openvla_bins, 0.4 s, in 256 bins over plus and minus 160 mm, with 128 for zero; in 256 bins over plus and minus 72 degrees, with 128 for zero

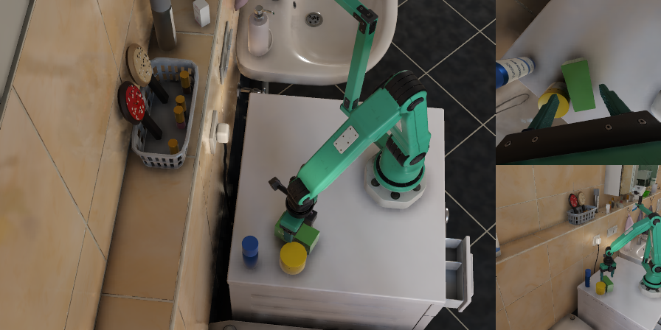R 128 157 2002, 1 44 90, 53 -76 37, 76. Camera 1969, -1 -44 -90

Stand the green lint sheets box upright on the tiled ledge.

120 125 134 128 129 132 176
